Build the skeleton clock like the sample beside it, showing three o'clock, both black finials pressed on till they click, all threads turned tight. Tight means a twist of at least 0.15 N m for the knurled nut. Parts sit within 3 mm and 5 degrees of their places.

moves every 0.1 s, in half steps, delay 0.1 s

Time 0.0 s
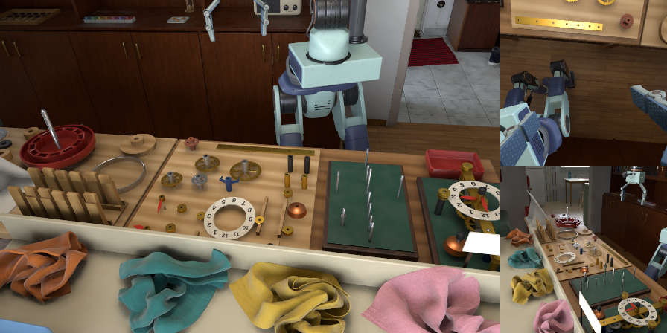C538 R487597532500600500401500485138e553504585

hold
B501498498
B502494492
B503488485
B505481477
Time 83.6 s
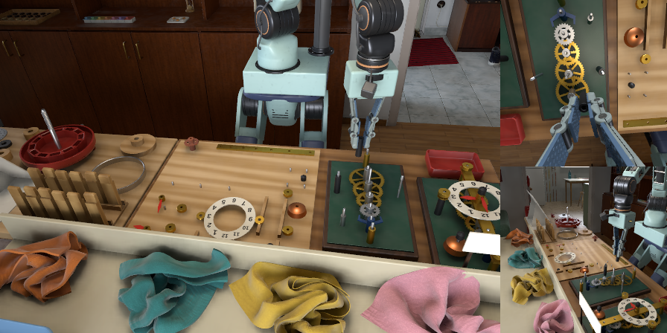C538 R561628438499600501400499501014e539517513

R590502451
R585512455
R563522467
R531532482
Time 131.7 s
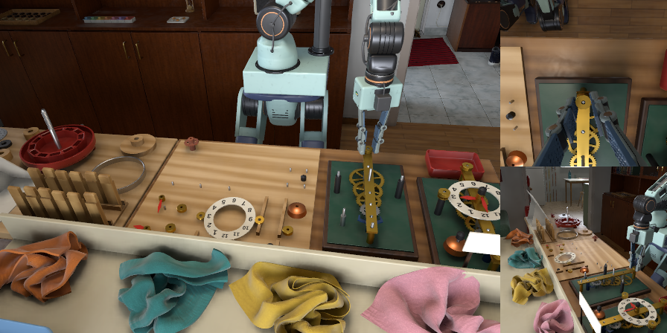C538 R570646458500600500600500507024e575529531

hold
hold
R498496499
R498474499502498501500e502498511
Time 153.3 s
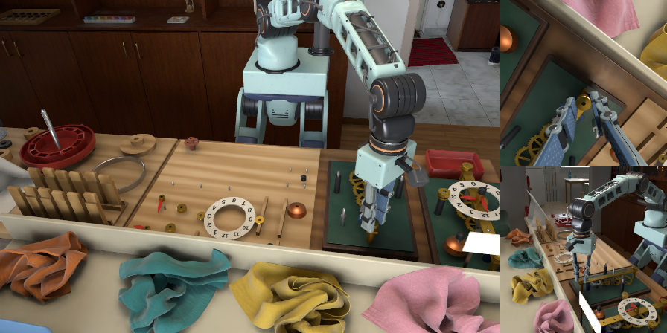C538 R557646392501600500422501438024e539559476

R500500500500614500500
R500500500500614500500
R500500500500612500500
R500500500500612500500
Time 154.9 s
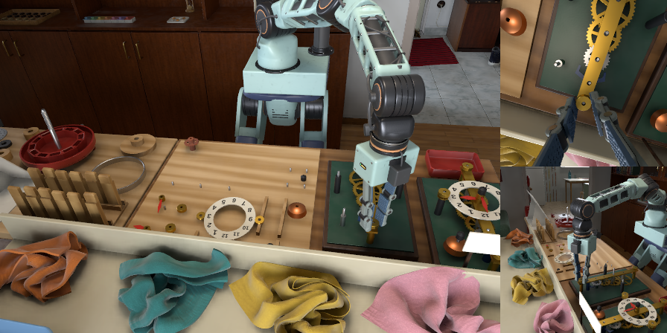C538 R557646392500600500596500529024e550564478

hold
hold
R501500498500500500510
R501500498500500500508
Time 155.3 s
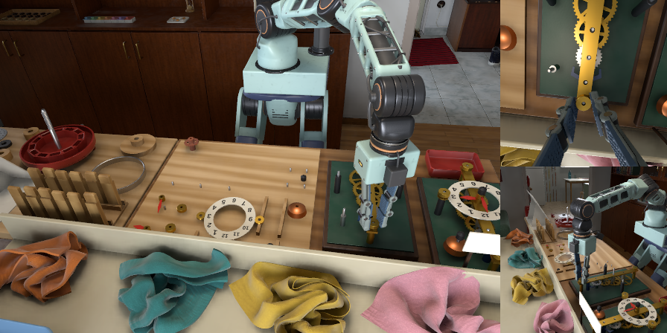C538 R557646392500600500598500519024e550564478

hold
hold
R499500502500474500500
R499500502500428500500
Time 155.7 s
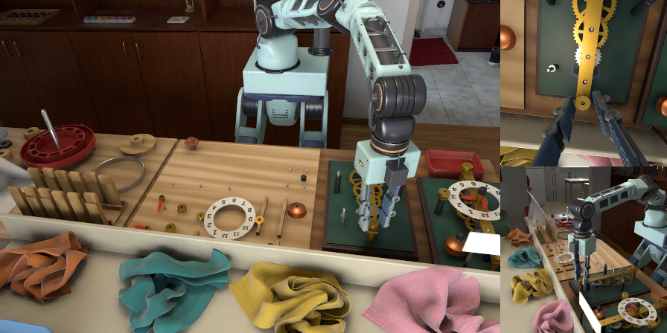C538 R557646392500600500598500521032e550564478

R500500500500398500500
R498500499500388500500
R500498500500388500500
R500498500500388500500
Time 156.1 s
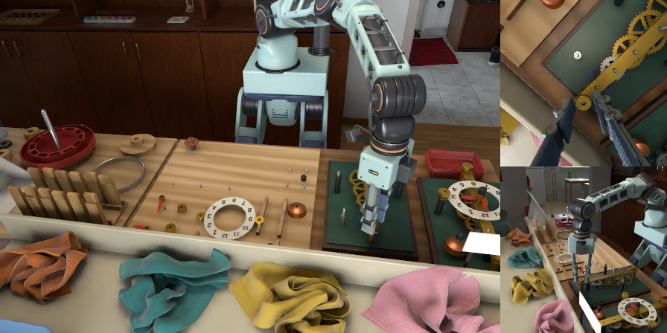C538 R557646392500600500556500583032e548563478

R500500500500388500500
R500502500500386500500
R500500500500388500500
R500500500500388500500
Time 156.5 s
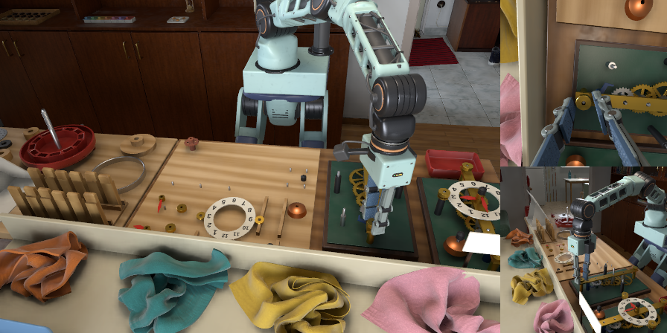C538 R557646392500600500474500597032e545561477

R500500500500388500500
R500500500500386500500
R500500500502386501500e491504496
R500500500502388501500
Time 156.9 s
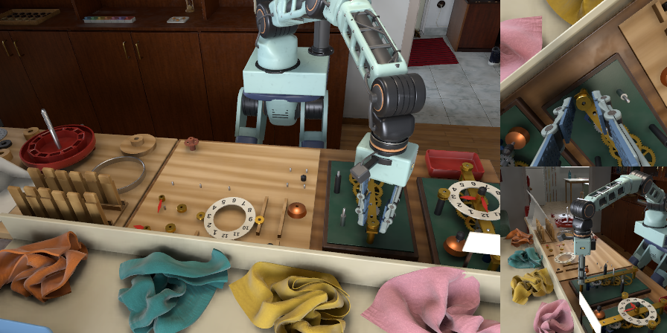C538 R557646392500600500415500553032e542559477

R500500500501388498500
R498500499500388500500
R500500500500386500500
R502500501500388500500
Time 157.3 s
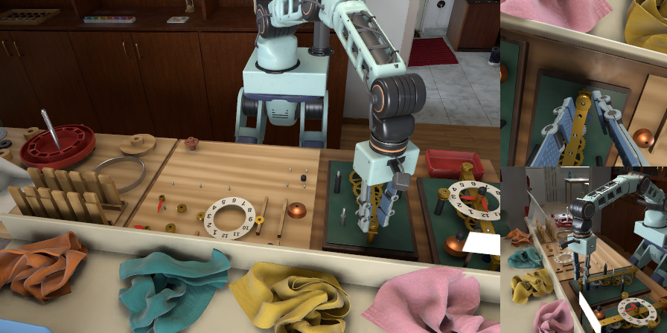C538 R557646392500600500408500461032e539559476

R500500500500388500500
R500500500500388500500
R500500500500388500500
R500500500500388500500
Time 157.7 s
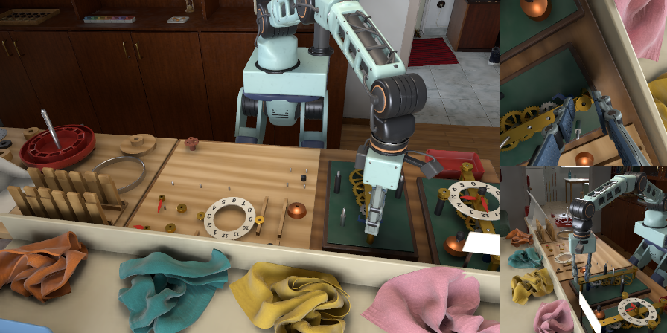C538 R558646392500600500470500405032e536559475

R500500500500386500500
R500500500500386500500
R498500499500412500481
R500500500500458500500
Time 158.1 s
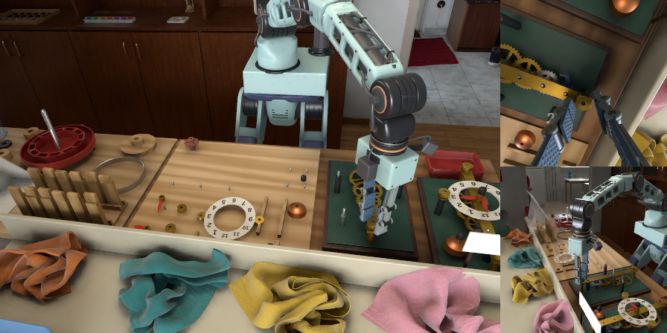C538 R557646392500600500550500414032e533559474

hold
hold
hold
hold
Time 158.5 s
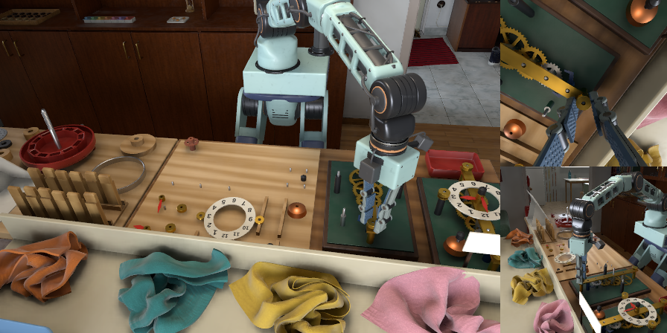C538 R557646392500600500559500419023e532560474

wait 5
R503498499
hold
hold
R503498499500548500500
R503498499500596500500e520498506
R503498499500610500500
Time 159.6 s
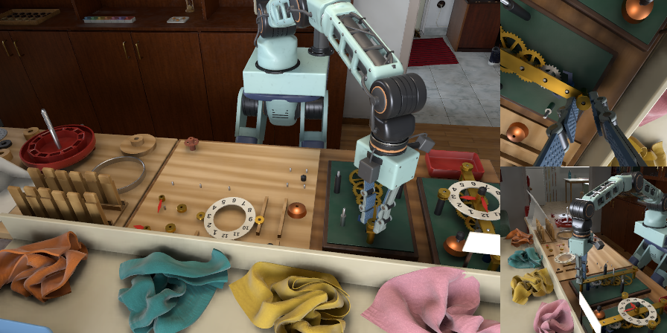C538 R557646392500600500555500416022e533560474

R503498499500614500500
R503498499500614500500
R503498499500614500500
R503498499500614500500
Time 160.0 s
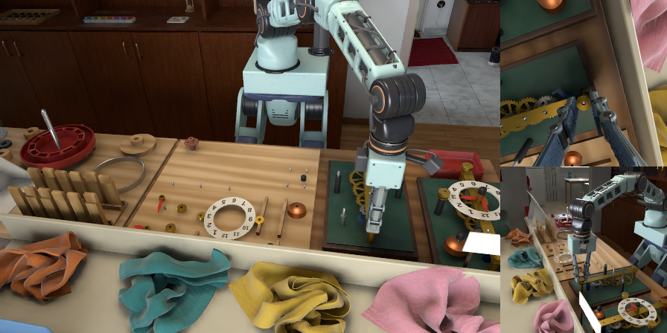C538 R557646392500600500465500406022e537559475

R503498499500612500500
R503498499500614500500
R503500499500614500500
R503500499500616500500
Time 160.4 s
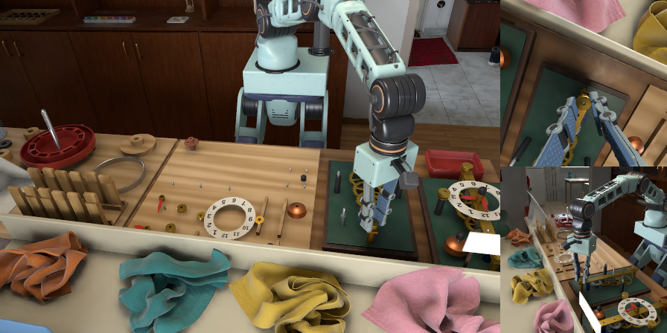C538 R557646392500600500406500465022e539559476

R503500499500614500500
R503500499500614500500
R503500499500612500500
R503500499500614500500
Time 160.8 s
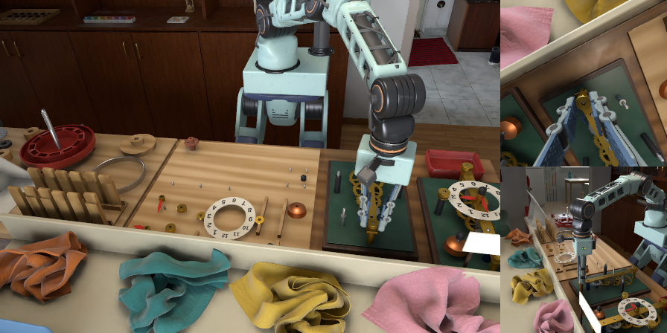C538 R557646392500600500413500548022e542560477

R503500499500614500500
R503500499500614500500
R503500499500614500500
R503500499500616500500e519510503
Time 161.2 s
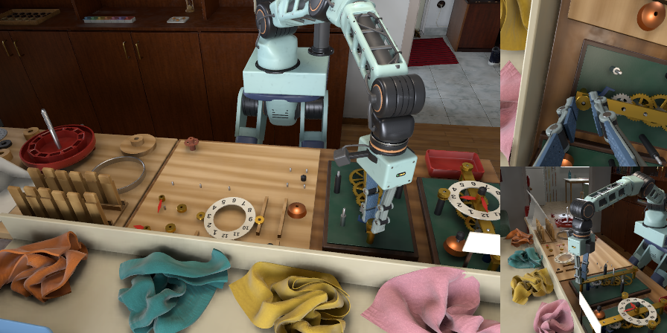C538 R557646392500600500479500598022e545561477

R503500499500614500500
R503500499500614500500
R503500499500614500500
R503500499500612500500
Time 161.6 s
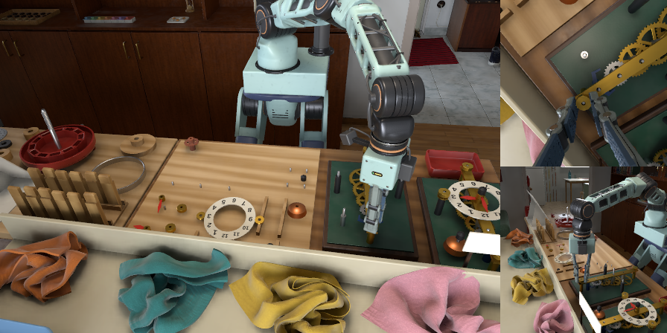C538 R557646392500600500561500579022e548562478

R503498499500606500500
R503498499500568500500
hold
R503498499500504500500
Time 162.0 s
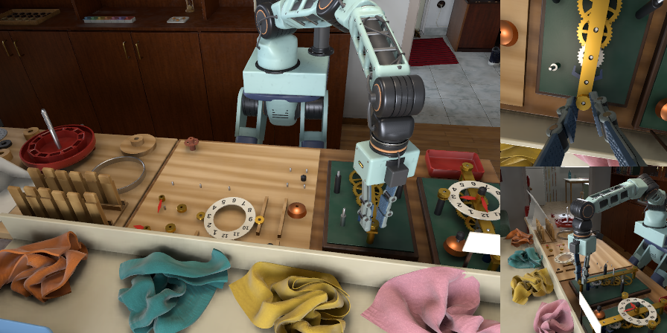C538 R557646392500600500598500521022e550564478

hold
hold
R503498499500500500510
hold
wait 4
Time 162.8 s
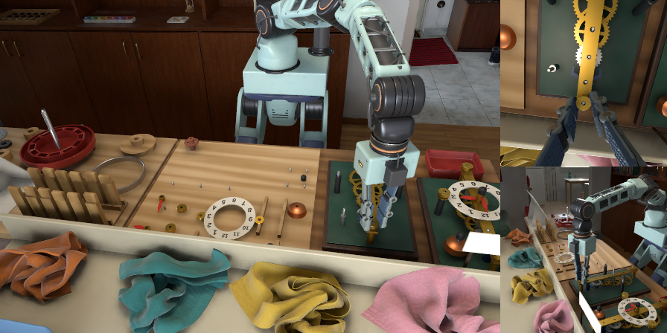C538 R557646392500600500598500519022e550564478

hold
R497502501
R497502501500492500500
R499500502500452500500
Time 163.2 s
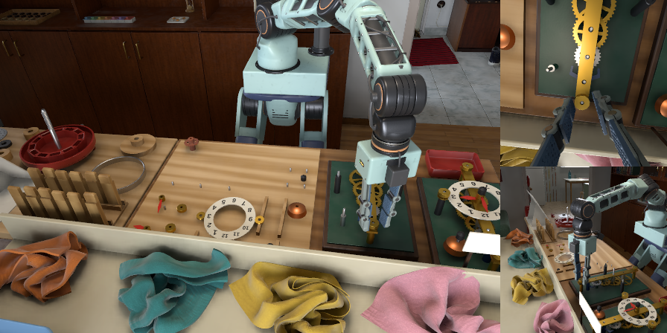C538 R558646392500600500598500519033e550564478

R500500500500410500500
R500500500500392500500
R500500500500390500500
R500498500500388500500
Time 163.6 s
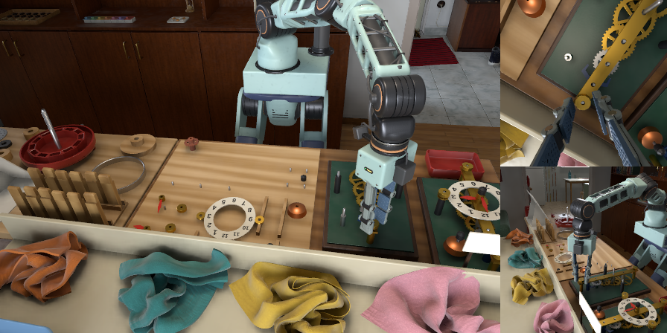C538 R557646392500600500573500569032e548563478

R500500500500386500500
R500500500500388500500e494498498
R500500500500388500500
R500500500500388500500
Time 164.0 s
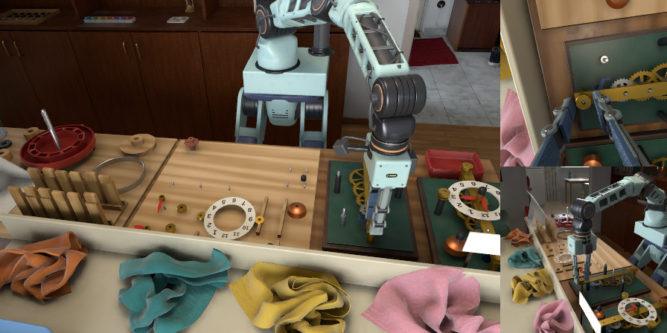C538 R557646392500600500496500600032e546561477

R498500499500388500500
R500500500500388500500
R500500500500388500500
R500500500500388500500
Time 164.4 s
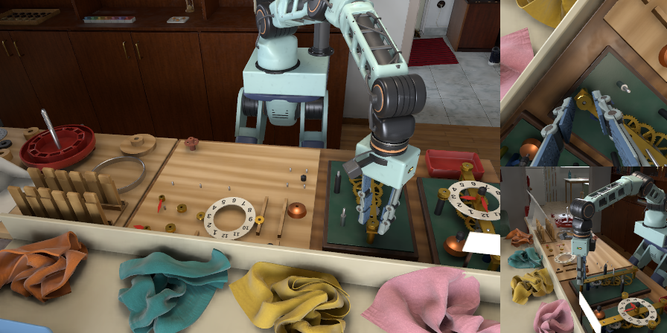C538 R557646392500600500422500563033e543560477

R500500500500388500500
R500500500500388500500
R500500500500388500500
R500500500500388500500
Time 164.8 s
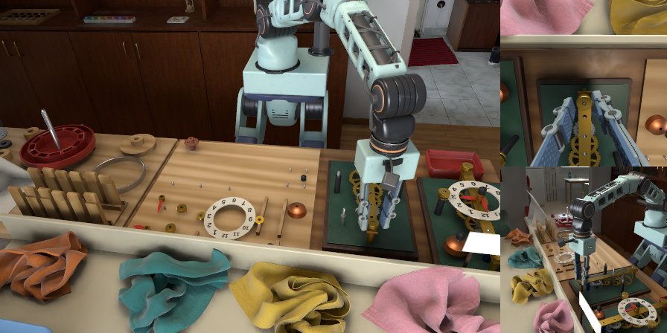C538 R558646392500600500402500483033e540560476

R500500500500390500500
R500500500500388500500
R500500500500388500500
R500500500500390500500
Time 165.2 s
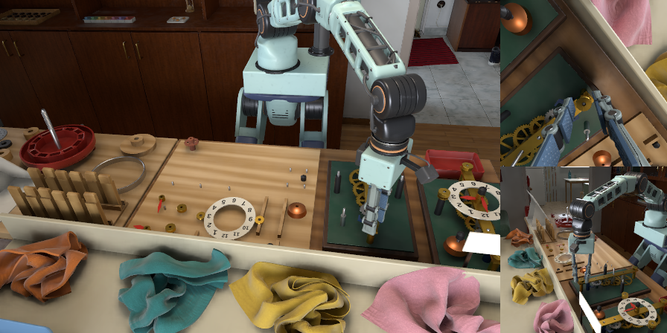C538 R558646392501600500449501414032e537560475

R500500500499388502500
R500500500500388500500
R500498500500394500481
R498500499500436500500
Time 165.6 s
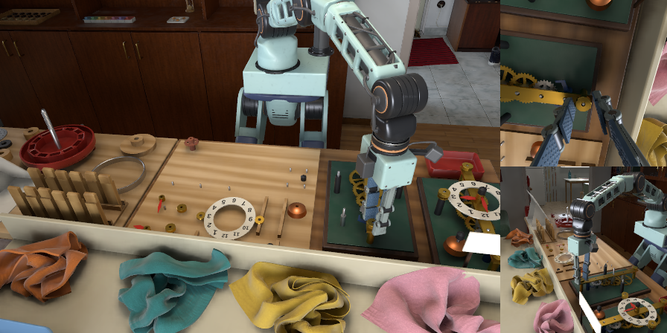C538 R558646392500600500530500405032e534560474

R502500501500478500500
R501500498
hold
hold
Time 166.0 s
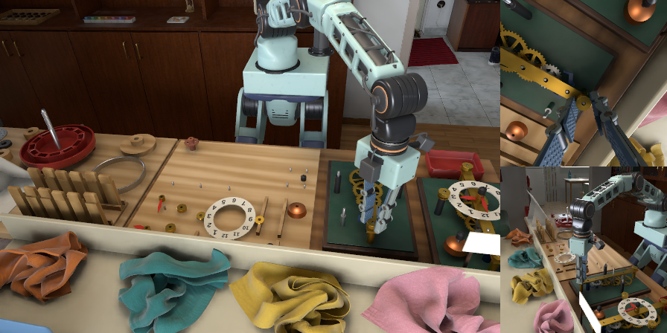C538 R558646392500600500556500417024e533560474

hold
hold
R501500498500548500500e516498505
R501500498500596500500
R501500498500614500500
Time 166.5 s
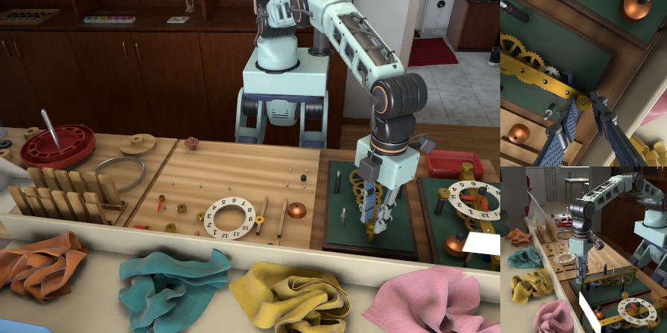C538 R558646392500600501553500415024e534560474

R501500498499616502500
R501500498499618502500
R501500498500616500500
R500500500498616499500
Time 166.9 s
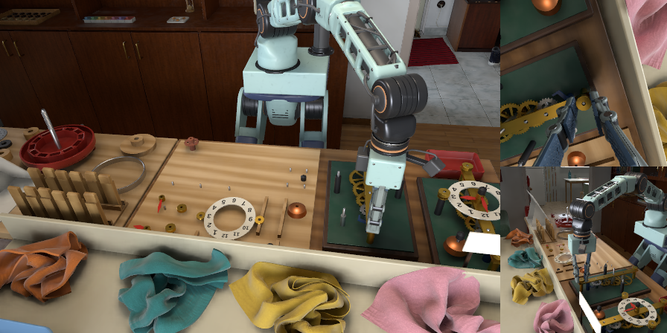C538 R557646392500600501460501409024e537560475

R502500501500614500500
R502500501500616500500
R502500501500616500500
R502500501500614500500
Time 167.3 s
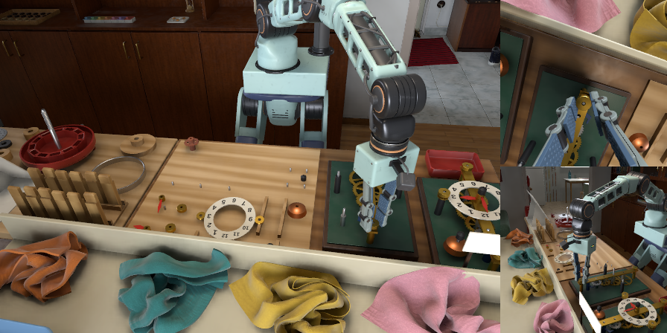C538 R557646392500600500404500473024e540560476

R502500501500614500500
R503500499500616500500
R503500499500616500500
R503500499500616500500
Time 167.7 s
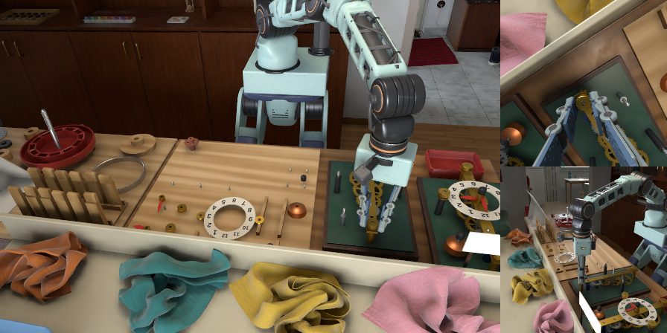C538 R557646392500600500417500556024e543560477

R503500499500616500500
R503500499500614500500
R503500499500614500500
R503500499500616500500
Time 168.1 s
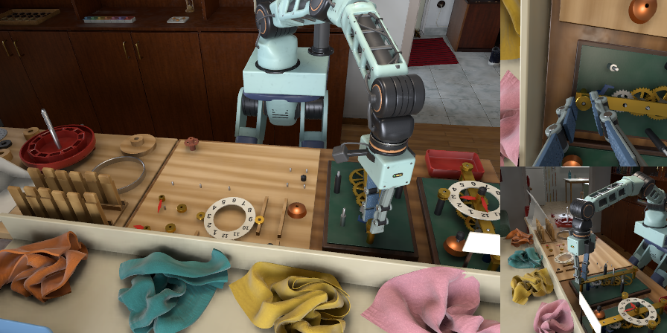C538 R557646392500600500490500600024e545561477

R503500499500616500500e518510505
R500500500500616500500
R499500502500608500500
R501500503500568500500
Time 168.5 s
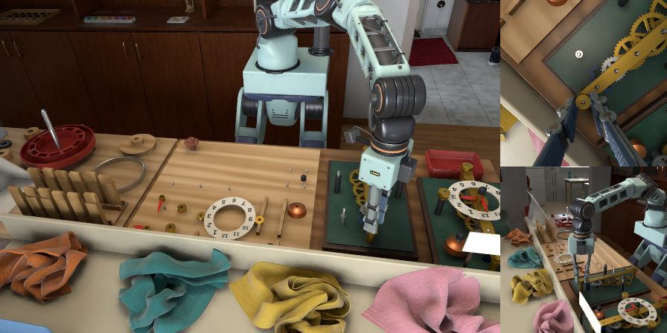C538 R557646391500600500570500572023e548563478

R502500501499526502500
hold
hold
R502500501500530500500
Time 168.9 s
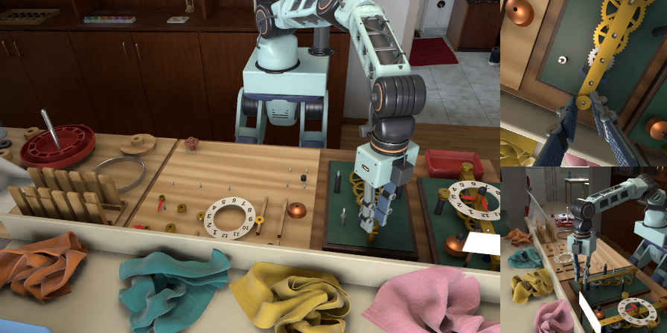C538 R557646391500600500588500548023e549563478

R502500501500556500500
R501500503501542498500
hold
hold
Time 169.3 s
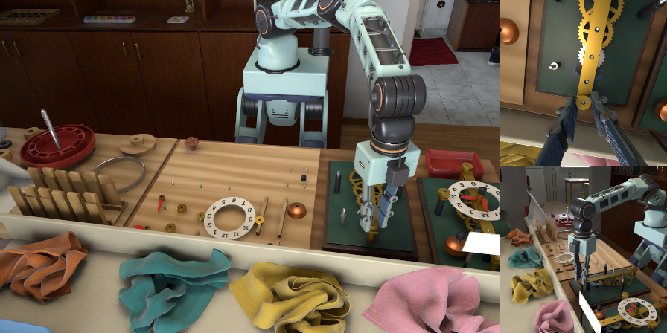C538 R557646391500600500597500524024e550564478

R502498501500500500510
hold
hold
hold
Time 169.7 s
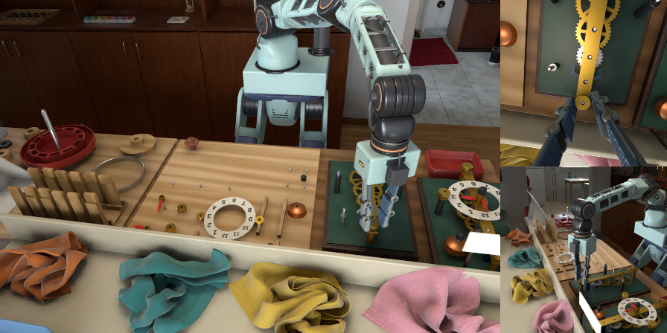C538 R558646392500600500597500523032e550563478

R497498501
R489482502500492500500
R476466503500480500503
R445466507500456500500
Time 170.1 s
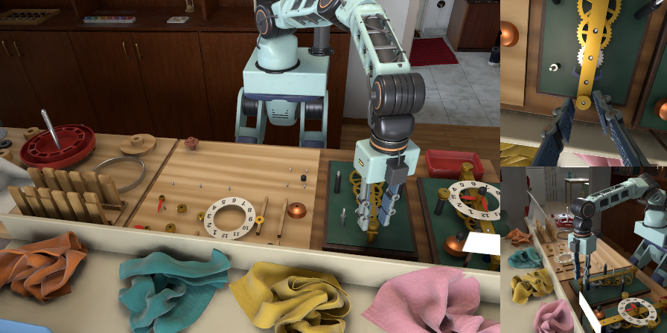C538 R557644392500600500597500525034e550562479

R413478512500434500500
R399490515500424500500
R399498515500420500500
R399506515502418501500
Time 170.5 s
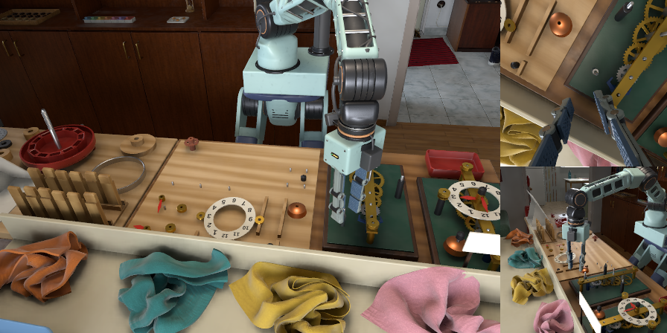C538 R540639394501600499577500564037e543552481

R396512516502418501500
R401516516500420500500
R401518516500422500500
R401522516499422502500e450492496
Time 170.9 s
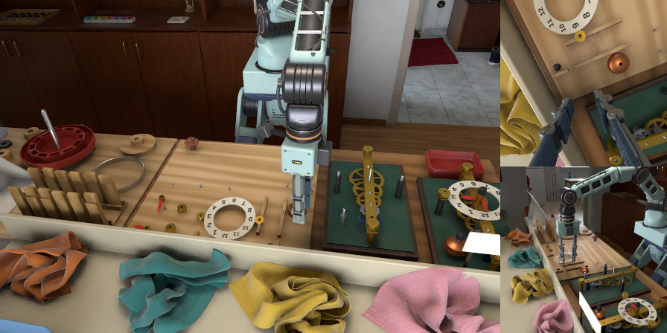C538 R518641398501600500526500597037e531546481

R402526514499422502500
R406532515500424500500
R413540512500432500500
R437544509502450501500
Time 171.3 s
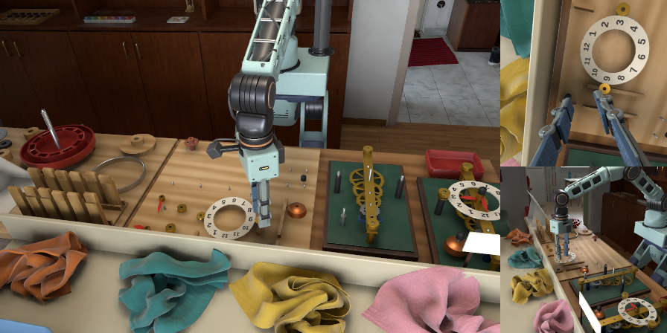C538 R497647401501600500468500595037e519545480

R462538506502468501500
R483522503499484502500
hold
hold
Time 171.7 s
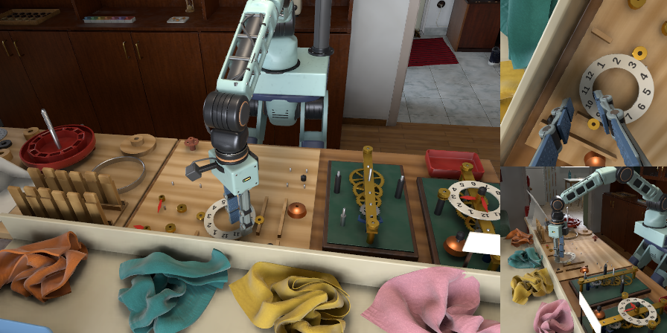C538 R487655403501600500444500583037e512548478

R501500498
R500498500
R493486510
R483472522500498500500
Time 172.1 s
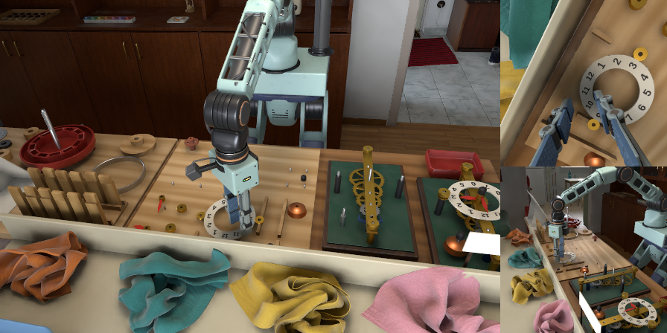C538 R487655402500600500444500583037e512548478

R467474543500496500500
R454484563500496500500
R450496572501494498500
R452508569501494498500
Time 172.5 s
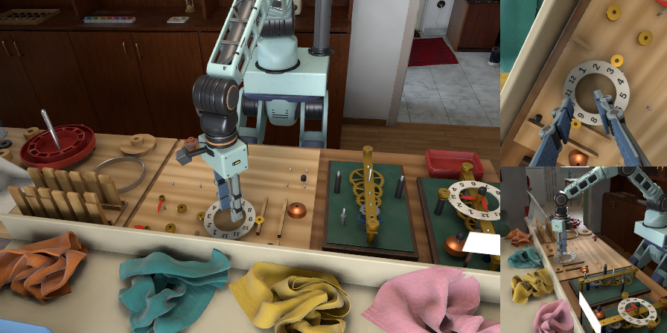C538 R480650411500600500442500581037e510540484

R463520552502496501500
R476522532502498501500
R488514514
hold
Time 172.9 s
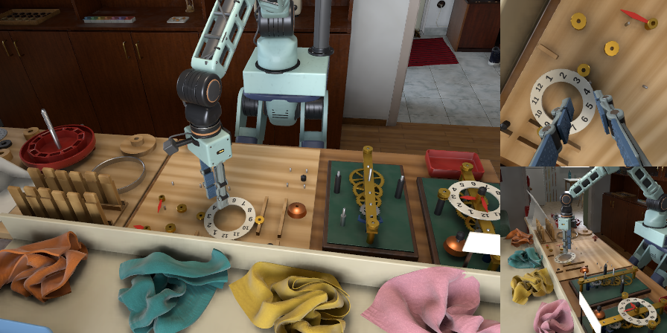C538 R472653423501600500439501579037e506535488

hold
hold
R500506500512498496500
R502512501523498491500
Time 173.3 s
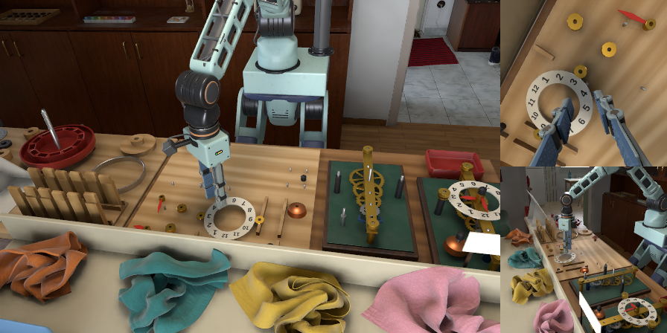C538 R472654424501600500439500579037e506535488

R500520500523500491500
R499520502517502492500
R499520502
R502516501
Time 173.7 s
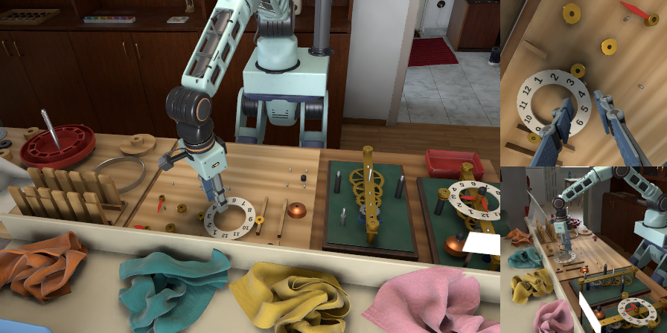C538 R472657424507599516439492578037e502545481

R502506501
R500502500
hold
R500500500500500500475
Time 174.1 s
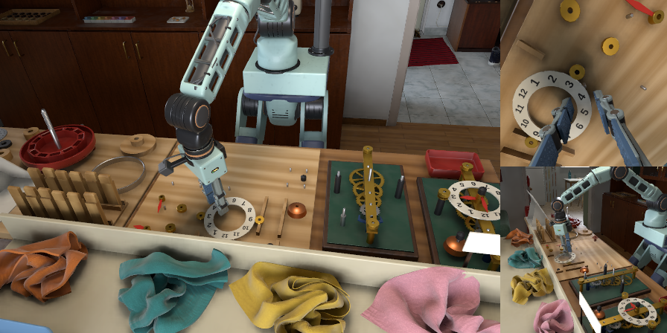C538 R472659424507598516439492579037e501547480

hold
hold
hold
hold
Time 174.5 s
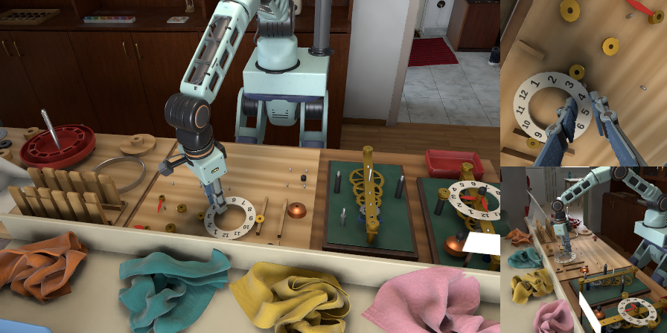C538 R472659424507598516439492579024e501547480

hold
R500496500
R500484500
R504466501
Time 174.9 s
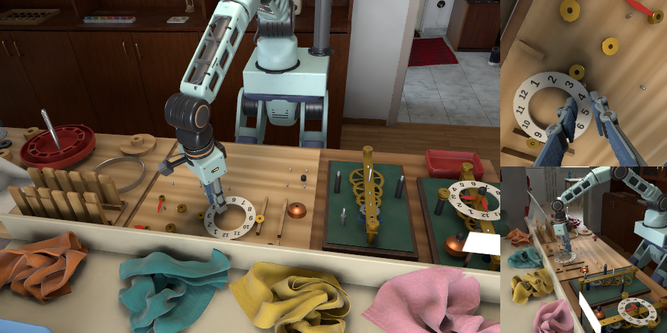C538 R472659424507598517439491579024e501547480

R521444502
R541430508497500501500
R563434513496500502500
R581444515496500502500
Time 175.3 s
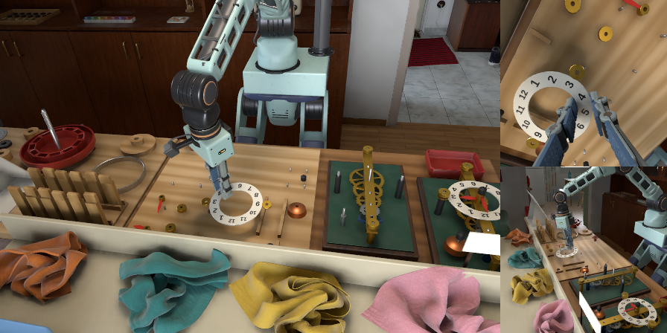C538 R478647425506599515439492579024e505539485

R592454517497498501500
R593462518497500501500
R594468517494500501500
R597472516494500501500
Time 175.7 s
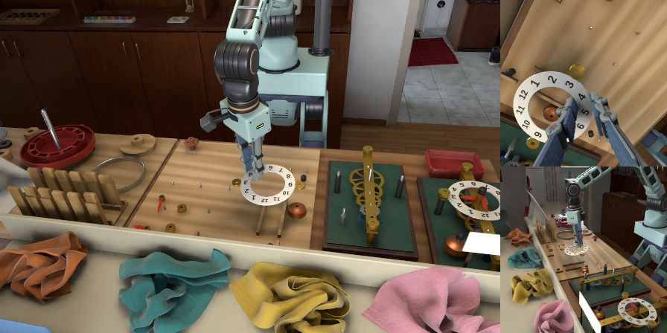C538 R498637429504599512439494579024e516528494

R599476517494500501500
R598480519494500501500
R598482519
R600484518496500499500
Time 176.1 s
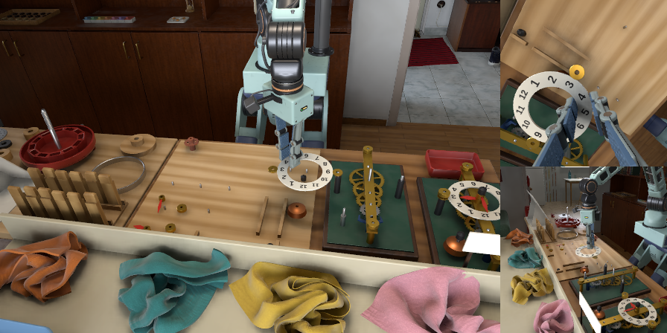C538 R519632433503600507439496579024e525520503

R600490518494500501500
R599492520494500501500e542490530
R600498518494500501500e543494526
R596506518494498501500
